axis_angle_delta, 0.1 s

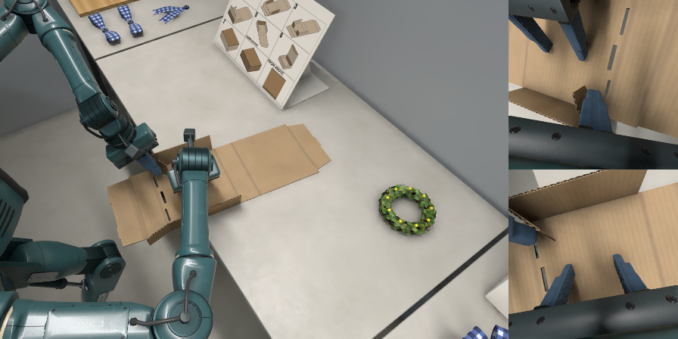R 477 -10 868, 5 43 -90, 99 -11 0, 60. L 409 59 888, 31 -25 -92, -93 10 -34, 0. Base. Camera 338 -531 1616, 31 51 -80, 86 -52 1

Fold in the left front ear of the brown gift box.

right position: -0.1 0.0 -0.8; rotation: -0.80 0.50 -0.32 0.4; gripper: 6.0
left position: 1.1 0.4 -0.1; rotation: 0.71 -0.65 0.27 1.9; gripper: 0.0
